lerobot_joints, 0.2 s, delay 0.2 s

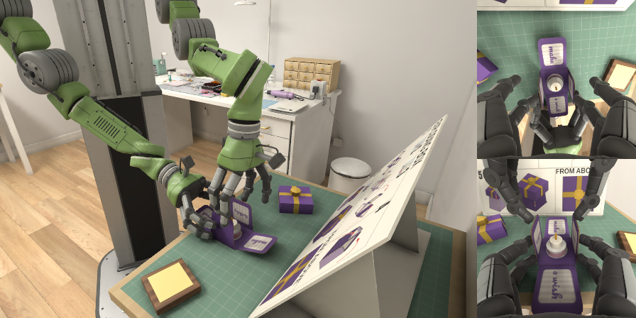R joints -52 -8 29 35 51 27 35, 468 169 830, 80 49 -34, 52 -85 0, 67, tips 18 -42 147, 18 41 146, -18 42 147, -18 -42 147. L joints 3 -15 63 40 37 -103 144, 505 196 883, 5 -9 -99, 42 -90 10, 108, tips 18 60 147, 18 -64 147, -18 -37 147, -18 37 147. Torso joints 841. Base. Camera 939 19 1225, -83 34 -45, 38 93 -1
{"right_j1.pos": -52.5, "right_j2.pos": -7.7, "right_j3.pos": 29.1, "right_j4.pos": 34.5, "right_j5.pos": 50.9, "right_j6.pos": 26.9, "right_j7.pos": 35.1, "right_grip.pos": 53, "right_thumb_x.pos": 18.1, "right_thumb_y.pos": -41.8, "right_thumb_z.pos": 146.7, "right_index_x.pos": 18.4, "right_index_y.pos": 41.0, "right_index_z.pos": 146.2, "right_middle_x.pos": -18.4, "right_middle_y.pos": 41.9, "right_middle_z.pos": 147.1, "right_ring_x.pos": -18.4, "right_ring_y.pos": -41.7, "right_ring_z.pos": 146.6, "left_j1.pos": 2.6, "left_j2.pos": -14.7, "left_j3.pos": 63.3, "left_j4.pos": 39.6, "left_j5.pos": 37.1, "left_j6.pos": -102.9, "left_j7.pos": 144.3, "left_grip.pos": 86, "left_thumb_x.pos": 18.3, "left_thumb_y.pos": 59.8, "left_thumb_z.pos": 146.6, "left_index_x.pos": 18.4, "left_index_y.pos": -64.1, "left_index_z.pos": 146.6, "left_middle_x.pos": -18.4, "left_middle_y.pos": -37.3, "left_middle_z.pos": 146.8, "left_ring_x.pos": -18.4, "left_ring_y.pos": 37.4, "left_ring_z.pos": 146.7, "t1.pos": 841.1, "forward.pos": 0.0, "left.pos": 0.0, "turn_left.pos": 0.0}

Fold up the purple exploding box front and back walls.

{"right_j1.pos": -52.5, "right_j2.pos": -7.6, "right_j3.pos": 29.1, "right_j4.pos": 34.5, "right_j5.pos": 50.9, "right_j6.pos": 26.9, "right_j7.pos": 35.2, "right_grip.pos": 53, "right_thumb_x.pos": 18.1, "right_thumb_y.pos": -41.6, "right_thumb_z.pos": 146.7, "right_index_x.pos": 18.4, "right_index_y.pos": 40.4, "right_index_z.pos": 146.2, "right_middle_x.pos": -18.4, "right_middle_y.pos": 38.0, "right_middle_z.pos": 146.1, "right_ring_x.pos": -18.4, "right_ring_y.pos": -38.6, "right_ring_z.pos": 146.3, "left_j1.pos": 2.2, "left_j2.pos": -14.2, "left_j3.pos": 62.5, "left_j4.pos": 39.4, "left_j5.pos": 37.2, "left_j6.pos": -101.5, "left_j7.pos": 144.0, "left_grip.pos": 86, "left_thumb_x.pos": 18.3, "left_thumb_y.pos": 59.9, "left_thumb_z.pos": 146.6, "left_index_x.pos": 18.4, "left_index_y.pos": -64.2, "left_index_z.pos": 146.6, "left_middle_x.pos": -18.4, "left_middle_y.pos": -37.7, "left_middle_z.pos": 146.8, "left_ring_x.pos": -18.4, "left_ring_y.pos": 37.3, "left_ring_z.pos": 146.8, "t1.pos": 841.1, "forward.pos": 0.0, "left.pos": 0.0, "turn_left.pos": 0.0}
